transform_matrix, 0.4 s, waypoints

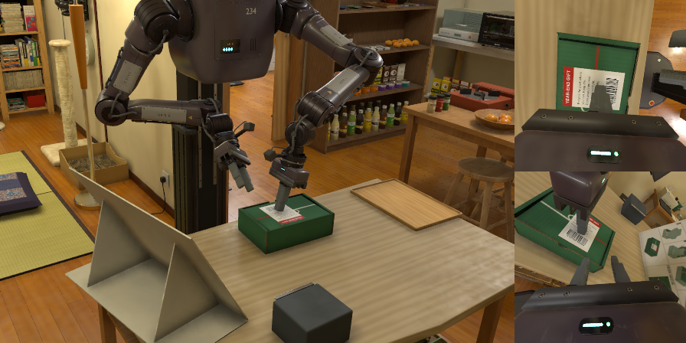R 324 -95 881, 82 -8 -57, 30 -79 54, 40. L 413 -38 840, 0 -26 -97, -100 3 0, 0. Base. Camera 1417 -823 1494, -75 53 -40, 56 83 3
right matrix: 0.495 0.301 0.815 0.324 0.610 -0.789 -0.079 -0.095 0.619 0.536 -0.574 0.881; gripper: 0.040
left matrix: -0.026 -1.000 -0.003 0.413 -0.965 0.026 -0.261 -0.038 0.261 -0.004 -0.965 0.840; gripper: 0.000
base: 0.000 0.000 0.000

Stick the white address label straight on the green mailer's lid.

right matrix: 0.648 0.214 0.731 0.318 0.378 -0.923 -0.065 -0.110 0.661 0.319 -0.679 0.883; gripper: 0.080
left matrix: -0.021 -1.000 0.000 0.419 -0.966 0.020 -0.258 0.006 0.258 -0.006 -0.966 0.870; gripper: 0.040
base: 0.000 0.000 0.001
